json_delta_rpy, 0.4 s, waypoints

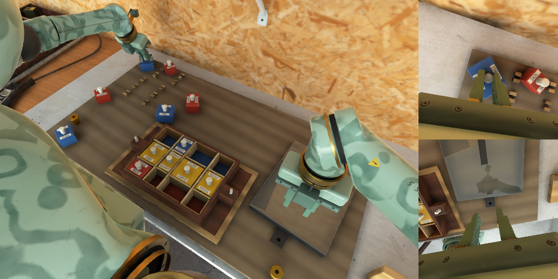R 398 -299 156, 0 0 -100, 1 -100 0, 30. L 727 416 62, 44 3 -90, 7 -100 1, 15. Base. Camera 114 -270 639, 53 34 -78, 54 -84 0

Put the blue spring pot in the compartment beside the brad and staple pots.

{"right": {"position": {"x": -0.1, "y": -0.1, "z": 0.0}}, "left": {"position": {"x": -0.5, "y": 0.0, "z": 13.2}, "grip": 0.08}, "base": {"forward": 0.0, "left": -0.1, "turn_left": 0.0}}
